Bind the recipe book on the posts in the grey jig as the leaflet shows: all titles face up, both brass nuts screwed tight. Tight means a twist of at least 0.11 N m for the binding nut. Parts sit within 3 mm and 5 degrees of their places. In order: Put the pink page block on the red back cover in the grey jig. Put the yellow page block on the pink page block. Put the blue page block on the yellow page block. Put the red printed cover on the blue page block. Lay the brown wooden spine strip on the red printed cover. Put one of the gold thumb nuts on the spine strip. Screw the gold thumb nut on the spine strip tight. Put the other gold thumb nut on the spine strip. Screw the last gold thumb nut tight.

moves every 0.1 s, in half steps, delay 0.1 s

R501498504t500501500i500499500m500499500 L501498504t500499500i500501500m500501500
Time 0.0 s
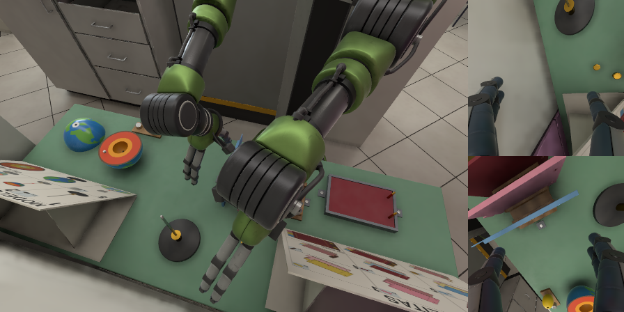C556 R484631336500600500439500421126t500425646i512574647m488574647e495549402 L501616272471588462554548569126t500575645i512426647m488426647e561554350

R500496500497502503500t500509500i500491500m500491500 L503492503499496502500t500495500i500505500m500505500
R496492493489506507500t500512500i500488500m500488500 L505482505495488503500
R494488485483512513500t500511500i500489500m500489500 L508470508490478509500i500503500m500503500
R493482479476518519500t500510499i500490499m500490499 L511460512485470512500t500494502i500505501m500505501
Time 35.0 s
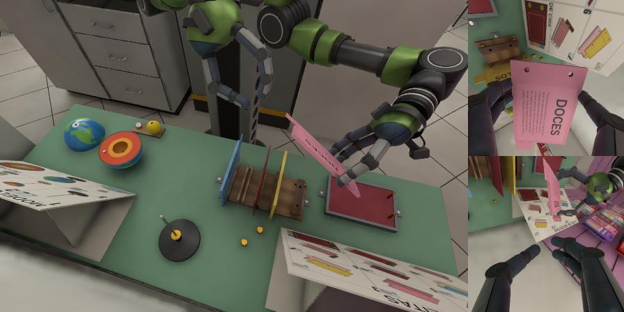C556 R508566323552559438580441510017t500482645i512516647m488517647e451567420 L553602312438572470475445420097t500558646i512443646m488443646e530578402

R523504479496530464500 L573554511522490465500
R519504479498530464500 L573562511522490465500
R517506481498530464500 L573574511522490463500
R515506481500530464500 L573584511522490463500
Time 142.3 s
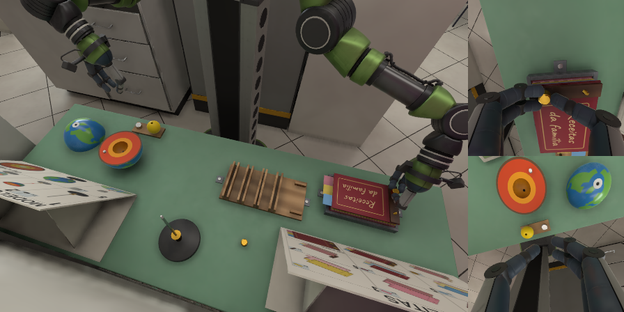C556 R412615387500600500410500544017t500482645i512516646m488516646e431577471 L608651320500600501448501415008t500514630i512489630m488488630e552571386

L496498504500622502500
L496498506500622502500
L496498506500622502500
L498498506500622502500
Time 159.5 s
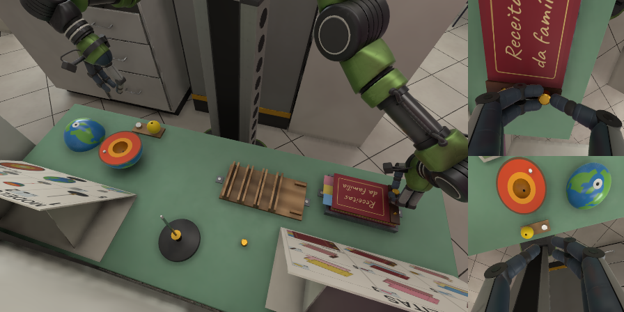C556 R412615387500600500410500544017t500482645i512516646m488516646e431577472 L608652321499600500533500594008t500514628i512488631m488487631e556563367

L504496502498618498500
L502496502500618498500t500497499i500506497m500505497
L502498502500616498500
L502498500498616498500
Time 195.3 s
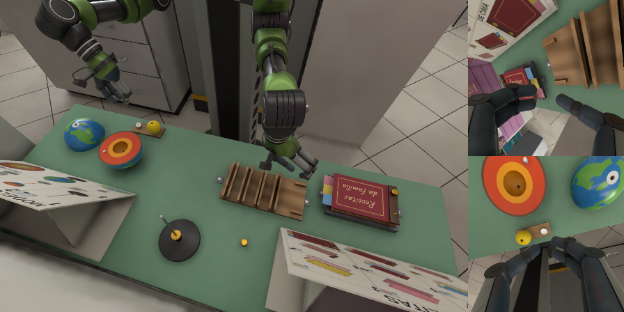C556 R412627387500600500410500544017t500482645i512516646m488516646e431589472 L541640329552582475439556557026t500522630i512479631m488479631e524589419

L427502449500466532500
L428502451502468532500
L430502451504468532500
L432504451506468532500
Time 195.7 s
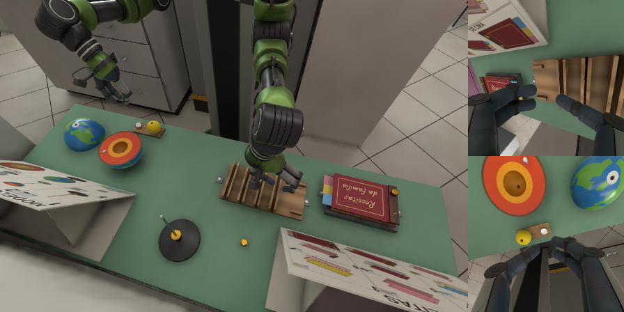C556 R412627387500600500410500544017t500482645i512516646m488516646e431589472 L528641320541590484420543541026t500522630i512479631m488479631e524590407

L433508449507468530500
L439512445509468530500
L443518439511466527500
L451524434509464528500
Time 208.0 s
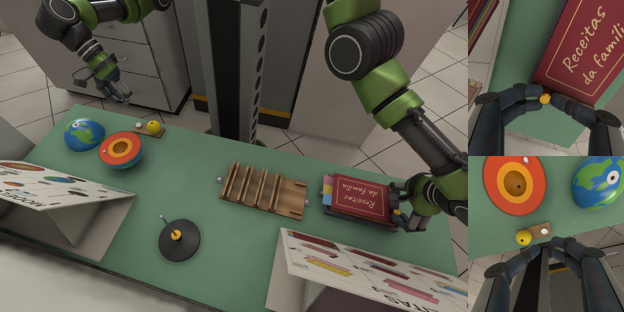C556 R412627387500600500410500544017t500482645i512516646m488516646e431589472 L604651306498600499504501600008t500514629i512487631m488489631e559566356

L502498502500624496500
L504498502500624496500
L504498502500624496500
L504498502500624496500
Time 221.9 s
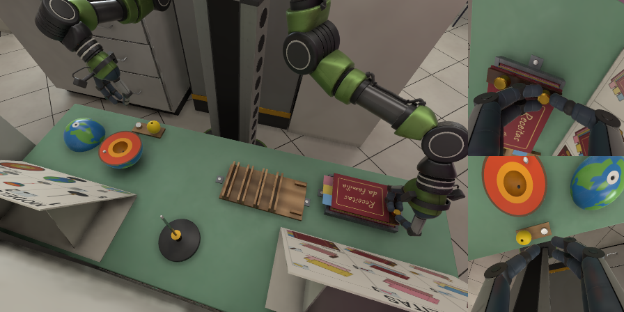C556 R412627387500600500410500544017t500482645i512516646m488516646e431589471 L604652306501600501499501400008t500513629i512487631m488488630e546584385

L498496502498618500500
L498494502498618502500
L498494504498616502500
L498494504500616502500
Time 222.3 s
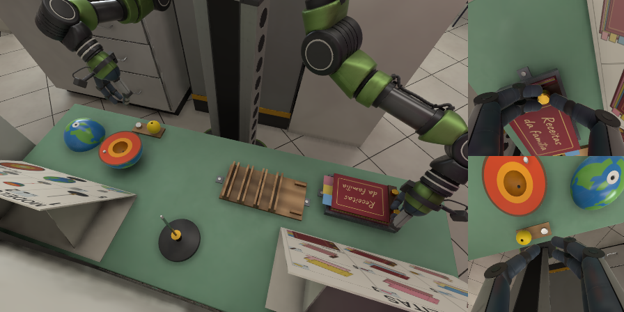C556 R412627387500600500410500544017t500482645i512516646m488516646e431589471 L603652306501600500433501426008t500513629i512487631m488488630e555579377

L498494504500616502500
L500494504500618502500
L500494504500618500500
L500494506500616500500
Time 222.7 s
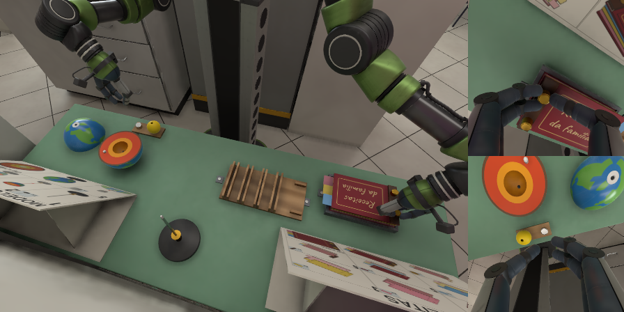C556 R412627387500600500410500544017t500482645i512516646m488516646e431589471 L603652306500600499400500496008t500513629i512487631m488488630e564570367

L500494506502616500500
L500494504502616500500
L500494504502618498500
L500494504502618498500
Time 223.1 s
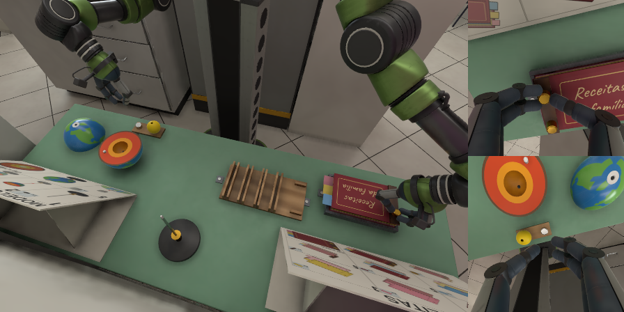C556 R412627387500600500410500544017t500482645i512516646m488516646e431589472 L603652306499600499422500562008t500513629i512487631m488488630e566562357

L502494504502618498500
L502494504502618498500
L502496504500618498500
L502496502500618498500
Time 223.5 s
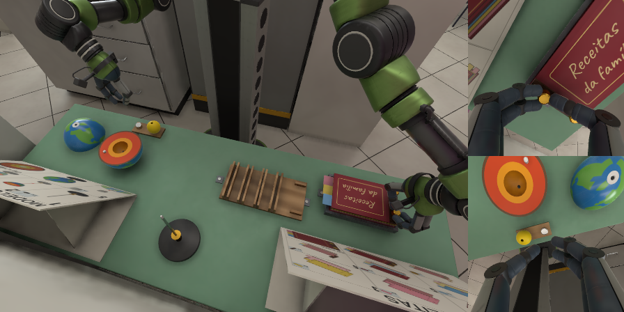C556 R412627387500600500410500544017t500482645i512516646m488516646e431589472 L604652307498600499482500598008t500513629i512487631m488488630e561564355

L502496502500618496500
L502496502500618496500
L502496502500618496500
L502496500500618496500
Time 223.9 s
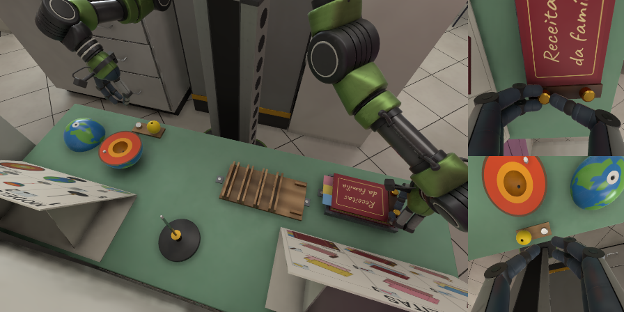C556 R412627387500600500410500544017t500482645i512516646m488516646e431589472 L604652306498600500550501586008t500513629i512487631m488488630e552573362

L502496500500618496500
L502496500498618496500
L502496500498618496500
L502496500498618498500
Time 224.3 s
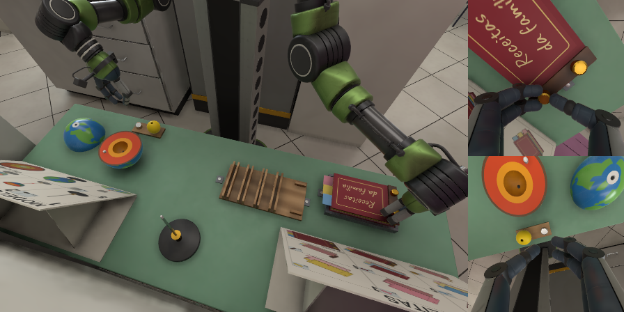C556 R412627387500600500410500544017t500482645i512516646m488516646e431589472 L604652306498600501595501532008t500513629i512487631m488488630e545580373

L500496500498618498500
L500496500496616498500
L500496500494602496500
L500496500494580496500t500495498m500503499
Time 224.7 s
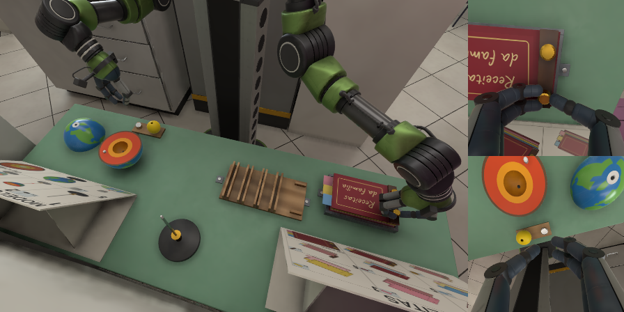C556 R412627387500600500410500544017t500482645i512516646m488516646e431589472 L604652306498600502592502462008t500513629i512487631m488488630e541585383

L500496502496550496500t500498499i500503498m500501499
Lt500501500i500500501m500500499
L500494502498498500500t500502500i500499500m500498500
L500492502498474500500t500503500i500497500m500497500
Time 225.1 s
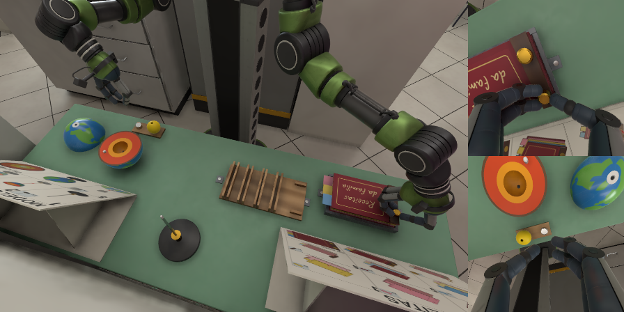C556 R412627387500600500410500544017t500482645i512516646m488516646e431589471 L604652306501600501573500431009t500514629i512487631m488488630e540586386

L500492502500444500500t500504500i500496500m500496500
L500494504500412500500t500506500i500493500m500494500
L500496504500388500500i500495500
L500496504500374498500m500496500
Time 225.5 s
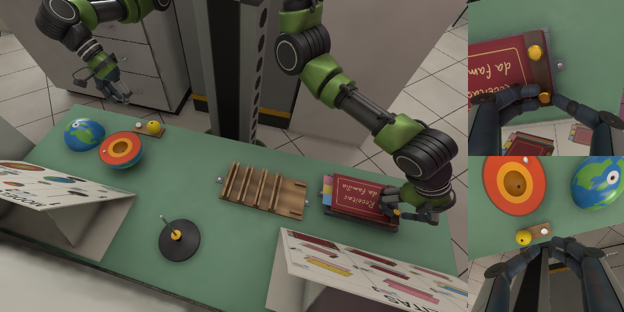C556 R412627387500600500410500544017t500482645i512516646m488516646e431589471 L604651306499600500589501455017t500518629i512483631m488484630e540585384

L500496502502368498500
L500496502502366498500t500501500
L500496502502366498500
L500496504504366500500
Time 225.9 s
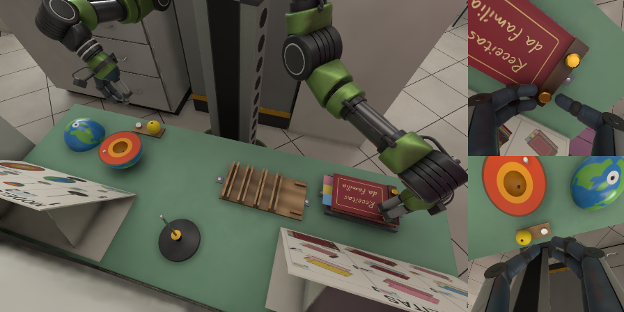C556 R412627387500600500410500544017t500482645i512516646m488516646e431589472 L604651306499600499595501531024t500521629i512480631m488480630e544581374

L498494504504366500500
L498494506502366502500
L498494506502368502500
L496496506502368502500
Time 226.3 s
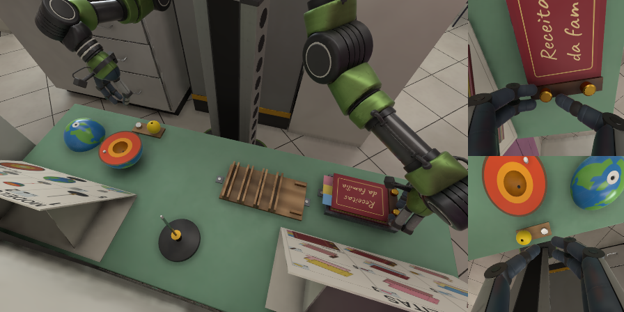C556 R412627387500600500410500544017t500482645i512516646m488516646e431589472 L604651306500600500552500586025t500522630i512480631m488480630e553572361

L496496504502368502500
L496496504502366502500
L496494504500366502500
L496494502498366502500
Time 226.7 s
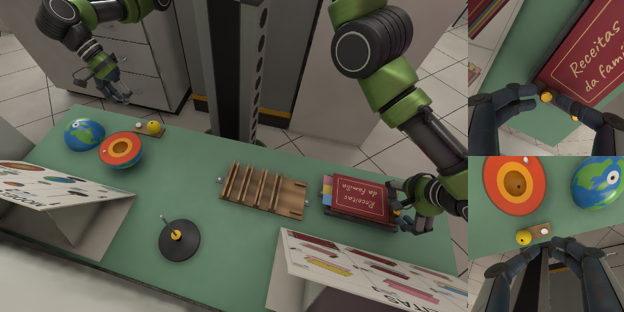C556 R412627387500600500410500544017t500482645i512516646m488516646e431589472 L604651306501600500464500593025t500522630i512479631m488480630e563562355

L496496502498366502500
L496498502498366502500
L498498500498368502500
L496498500496368502500
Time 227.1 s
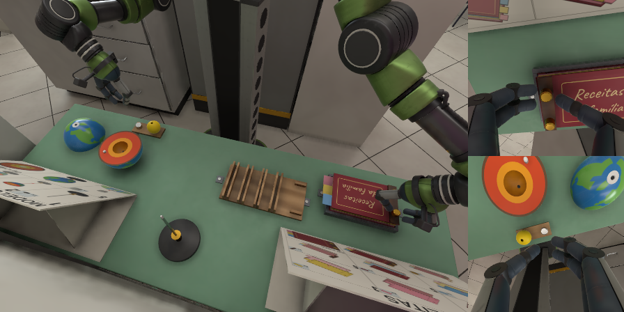C556 R412627387500600500410500544017t500482645i512516646m488516646e431589472 L604651306501600501407501538025t500522630i512479631m488480630e566565360

L498498500496366502500
L498498500496366502500
L498498500496366500500
L498498500498366500500
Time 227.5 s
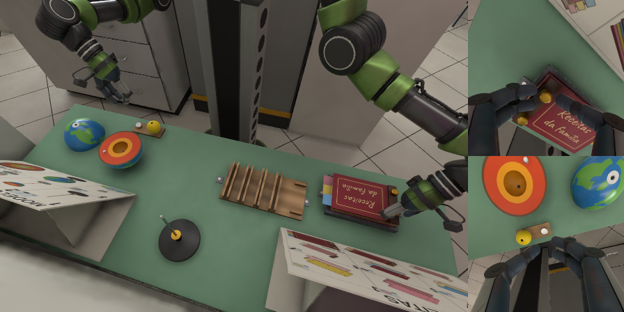C556 R412627387500600500410500544017t500482645i512516646m488516646e431589472 L604651306501600501409501459025t500522630i512479631m488480630e560575372

L500498500498366500500
L500498500496366498500
L500500500498368498500
L500500500498370496500
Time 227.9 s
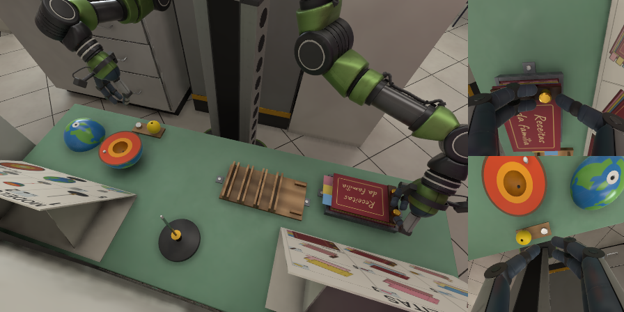C556 R412627387500600500410500544017t500482645i512516646m488516646e431589472 L604651306499600502468501405025t500522630i512479631m488480630e550582382

L502500500498384496500
L502500500496410496500
L500500500496442496500t500495500i500506499m500505500
L500498500498468498500
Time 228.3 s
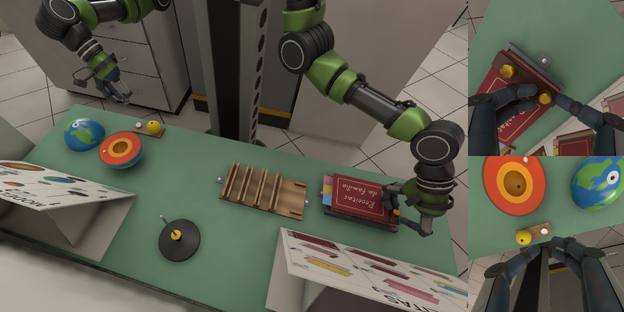C556 R412627387500600500410500544017t500482645i512516646m488516646e431589471 L604651306499600501537501407025t500522630i512479631m488480630e542586387

Lt500495500
Lt500495500i500505500m500505500
Lt500495500i500505500m500505500
Lt500495500i500505500
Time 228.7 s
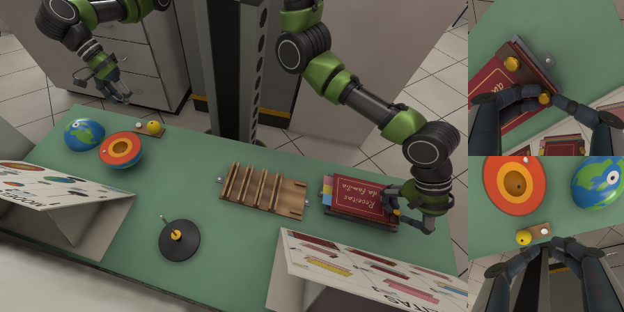C556 R412627387500600500410500544017t500482645i512516646m488516646e431589471 L604651306500600500550500413014t500516630i512485630m488485630e541586387

Lt500497500i500499500m500499500
Lt500498498i500501499m500502499
L498500502500508500500t500496497i500503498m500503498
L498500502500524500500m500504498
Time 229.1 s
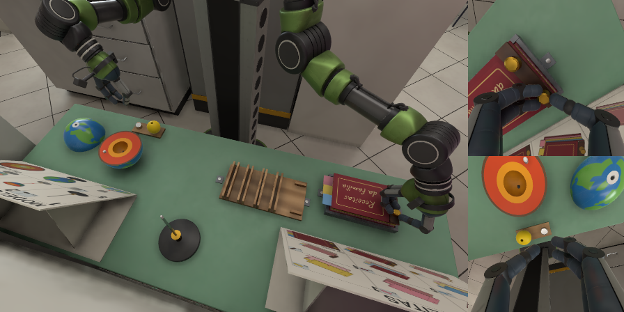C556 R412627387500600500410500544017t500482645i512516646m488516646e431589471 L604651306500600500550500413010t500513630i512487631m488486631e541586387

L498498502500548500500m500504498
L498498502500576500500
L498498500498600500500
L498498500498612500500
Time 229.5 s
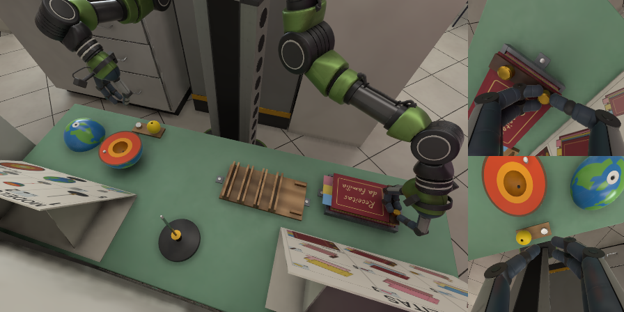C556 R412627387500600500410500544017t500482645i512516646m488516646e431589471 L604652306500600501526501404009t500513629i512488630m488487630e543585387

L498496500496616500500t500495497i500504498
L498496502498618500500m500504498
L498496502498618502500
L498496502498616502500m500505498
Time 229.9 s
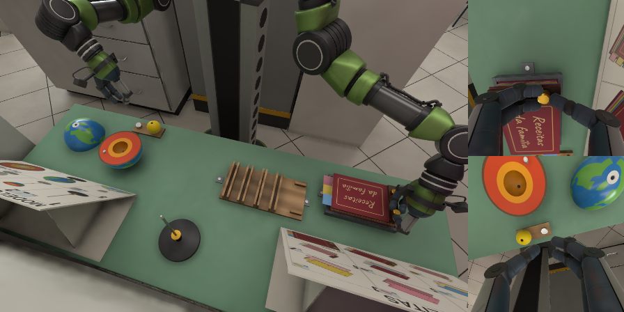C556 R412627387500600500410500544017t500482645i512516646m488516646e431589471 L603652306501600500450501413009t500513629i512487630m488487630e550582382

L498496504498616502500
L498496504500616500500
L498496504500616500500
L500496504500616500500
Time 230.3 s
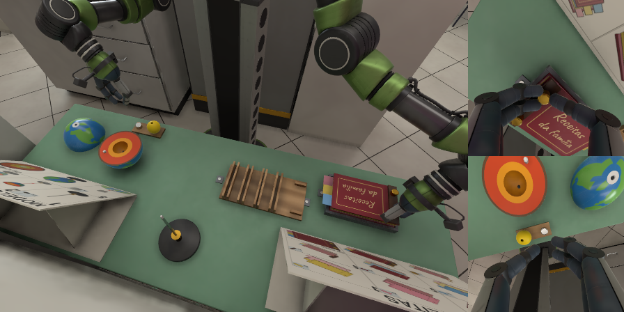C556 R412627387500600500410500544017t500482645i512516646m488516646e431589472 L603652306500600499409500458009t500513629i512488630m488487630e560575373

L500496506500618502500
L500496506502618500500
L500496506502618500500
L500496506502616500500
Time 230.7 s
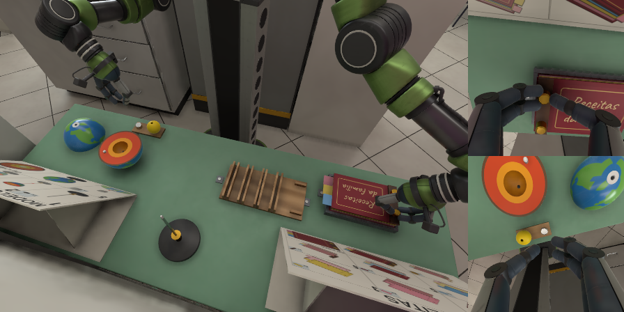C556 R412627387500600500410500544017t500482645i512516646m488516646e431589472 L603652306500600499407500537009t500513629i512488630m488487630e566566362

L500496504502616500500
L502496504502616500500
L502496504500618498500
L502496504500618498500
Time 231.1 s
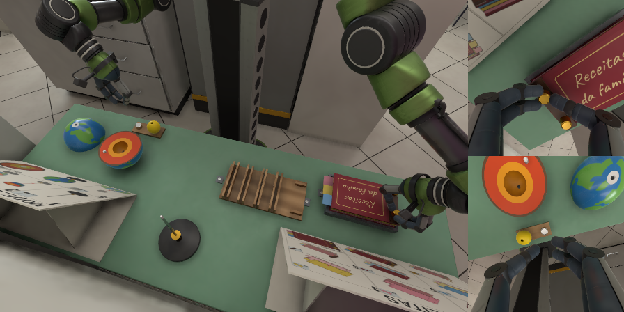C556 R412627387500600500410500544017t500482645i512516646m488516646e431589472 L603652306499600499445500584009t500513629i512488630m488487630e565561355

L502496504500618498500
L502496502500618498500
L504496502500618496500
L504496502500618496500
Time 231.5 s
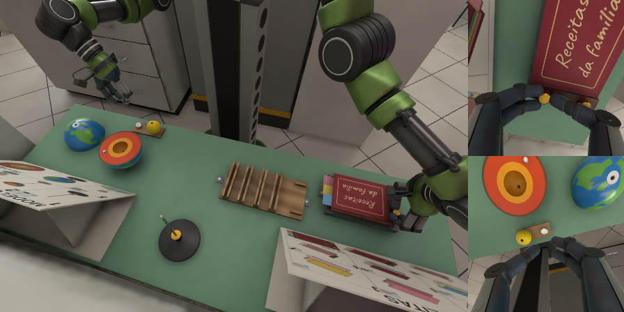C556 R412627387500600500410500544017t500482645i512516646m488516646e431589472 L604652307498600500514501599008t500513629i512488630m488487631e557568358

L504498502500618496500
L502498500500618496500
L502498500500616498500
L502498500500616498500
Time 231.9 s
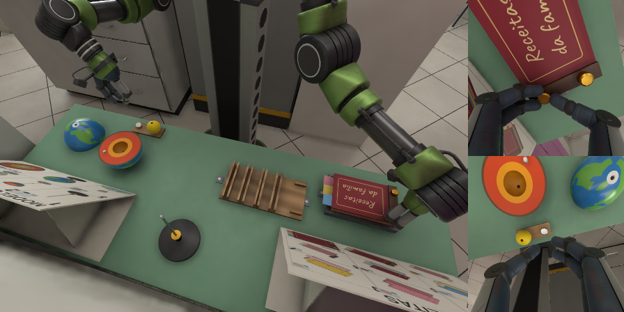C556 R412627387500600500410500544017t500482645i512516646m488516646e431589472 L604652306499600500581501558008t500513629i512488630m488487631e548577367

L502498500498616498500
L500498500498616498500
L500498500498616498500
L498498500498616498500
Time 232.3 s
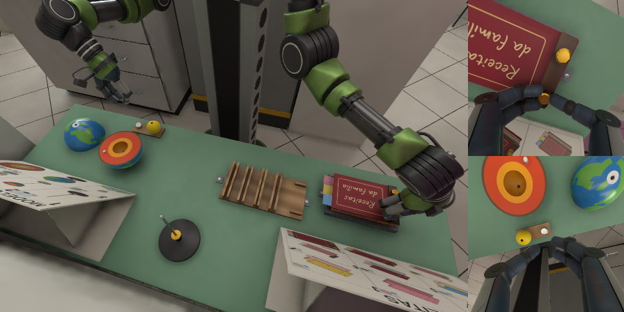C556 R412627387500600500410500544017t500482645i512516646m488516646e431589472 L604652306499600501600501491008t500513629i512487630m488487631e542583378

L498498500498606498500
L498498502498584498500
L498498502498556498500t500497499i500503499m500502499
Lt500499500i500501500m500501500
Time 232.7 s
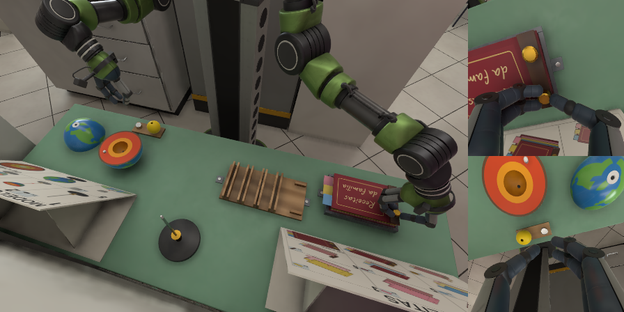C556 R412627387500600500410500544017t500482645i512516646m488516646e431589471 L604652306500600501577500437008t500513629i512487630m488487630e540586385

L500496502500504500500t500501500i500499500m500499500
L500494504500480500500t500503500i500497500m500497500
L498494504500452500500t500504500i500496500m500496500
L498494504500418500500t500507500i500493500m500493500
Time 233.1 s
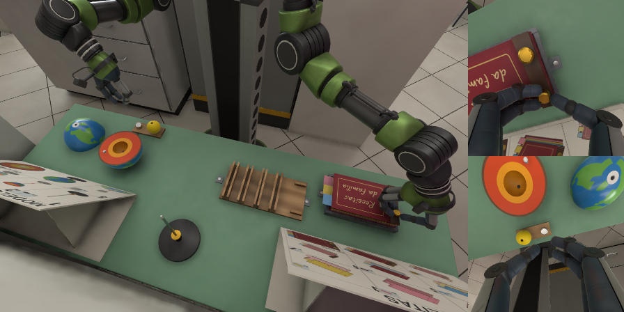C556 R412627387500600500410500544017t500482645i512516646m488516646e431589471 L604651306500600500577500437012t500515629i512486631m488486631e540586386

L500496504500390500500i500495500
L502496502500374498500m500496500
L502496504502368498500
L502496504502366498500i500499500
